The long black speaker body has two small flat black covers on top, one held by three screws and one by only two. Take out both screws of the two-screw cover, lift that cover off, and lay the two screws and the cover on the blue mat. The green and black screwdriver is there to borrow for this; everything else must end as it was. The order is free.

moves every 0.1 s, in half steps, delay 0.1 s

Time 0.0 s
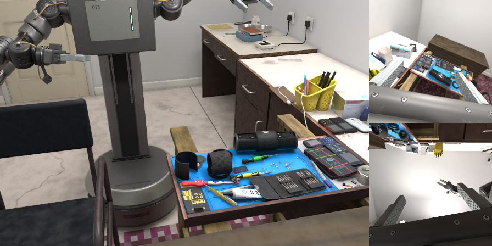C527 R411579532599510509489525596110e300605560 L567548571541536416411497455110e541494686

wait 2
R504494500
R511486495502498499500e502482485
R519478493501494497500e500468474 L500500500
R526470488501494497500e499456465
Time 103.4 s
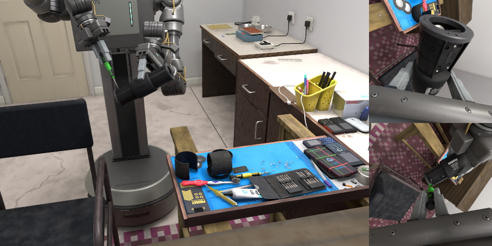C527 R430581523540584464585451481016e348492540 L464597508489565424463427443069e483627590

R497504499453398549500
R498504501453398549500e515488509
R497502499452398547500
R497502499451396550500
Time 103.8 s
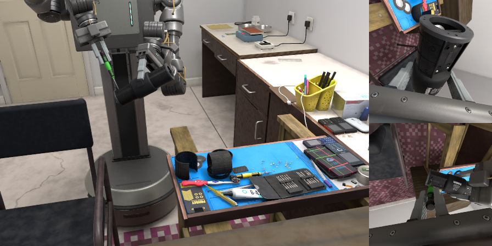C527 R429581522538585463583486554016e350490542 L464597508489565424463427443069e483627590

R497502499451396550500e514488507
R499502498453398549500
R499502498453398549500
R499502498451396550500e510490508
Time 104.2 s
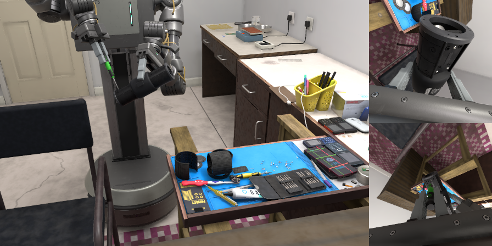C527 R429581522537584461527531591016e353487544 L464597508489565425463427443069e482627590

R499500498451396550500
R501500497453398549500
R502500499453398549500e503494505
R502500499452398547500
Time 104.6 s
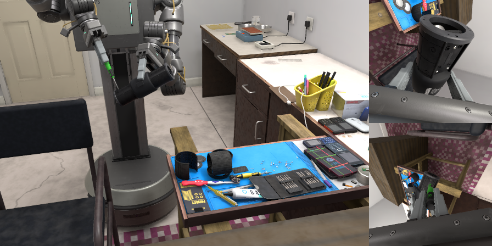C527 R429581522537583459453555569016e354486545 L464597508489565424463427443069e482627590

R502500499450396548500
R503500501450398548500e498498501
R503500501451396550500
R503500501455404545500
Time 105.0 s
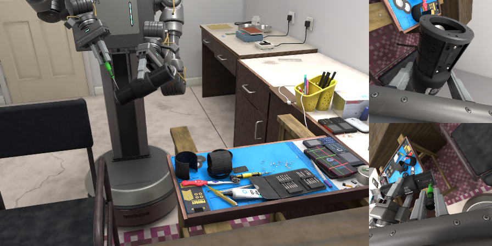C527 R429581521540581457410544500016e354485546 L464597508489565424463427443069e482627590

R503500501470436531500
R500500500487472513500
hold
hold
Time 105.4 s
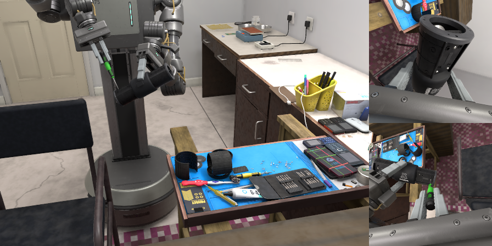C527 R429580521541581458412524460016e353485546 L464597508489565424463427443069e482627590

hold
R498494504
R494488506503506498500
R494488506519538481500e499486513
R495494503537574465500
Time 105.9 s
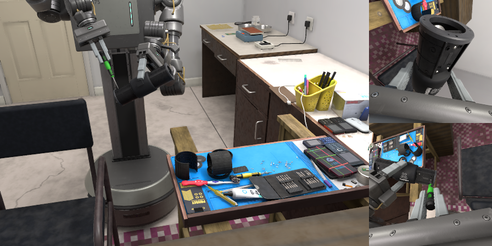C527 R429580522541581458411525461016e352484546 L463597508488564425464426443069e481627590

R497498502545596455500
R497500502548602453500
R498498504547602451500e504498502
R496498505547602451500
